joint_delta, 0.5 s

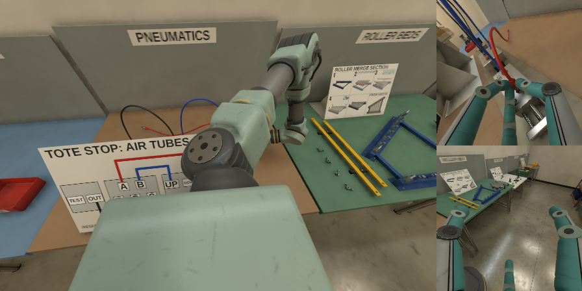R joints 101 114 -55 137 -78 62 -77, 318 -364 437, 83 43 -35, 28 -87 -41, 142, tips 0 -82 147, 71 41 147, -71 41 147. L joints -66 131 1 106 -97 103 66, 151 518 82, -89 27 -38, 29 96 1, 4, tips 0 20 145, 6 -1 147, -3 -1 147. Torso joints 389. Base. Head 85 49. Camera 29 75 571, 6 65 -75, 100 -9 0

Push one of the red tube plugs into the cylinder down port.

R503500501502500502501500 L494493506498495495499509t500491497i481508488m515508489 B500500500
